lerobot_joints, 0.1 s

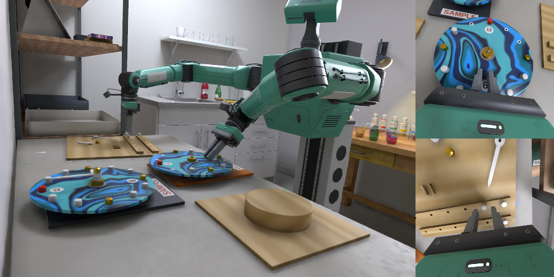R joints 96 60 -105 88 -87 80 -148, 621 -442 62, 0 1 -100, -9 -100 -1, 30. L joints 92 16 -112 129 38 -93 120, 478 15 52, 69 0 -72, 0 -100 0, 13. Torso joints 557. Base. Camera 962 799 292, -51 -84 -19, -86 50 8
{"right_j1.pos": 95.6, "right_j2.pos": 60.4, "right_j3.pos": -104.7, "right_j4.pos": 87.8, "right_j5.pos": -86.7, "right_j6.pos": 80.1, "right_j7.pos": -148.1, "right_grip.pos": 27, "left_j1.pos": 91.7, "left_j2.pos": 16.2, "left_j3.pos": -112.3, "left_j4.pos": 128.8, "left_j5.pos": 38.2, "left_j6.pos": -92.9, "left_j7.pos": 119.9, "left_grip.pos": 11, "t1.pos": 557.4, "forward.pos": 0.0, "left.pos": 0.0, "turn_left.pos": 0.0}

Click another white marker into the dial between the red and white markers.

{"right_j1.pos": 94.9, "right_j2.pos": 60.3, "right_j3.pos": -104.8, "right_j4.pos": 87.7, "right_j5.pos": -87.0, "right_j6.pos": 79.4, "right_j7.pos": -148.0, "right_grip.pos": 27, "left_j1.pos": 91.0, "left_j2.pos": 16.3, "left_j3.pos": -112.8, "left_j4.pos": 127.9, "left_j5.pos": 38.6, "left_j6.pos": -91.6, "left_j7.pos": 119.4, "left_grip.pos": 12, "t1.pos": 556.4, "forward.pos": 0.2, "left.pos": -0.1, "turn_left.pos": 0.0}
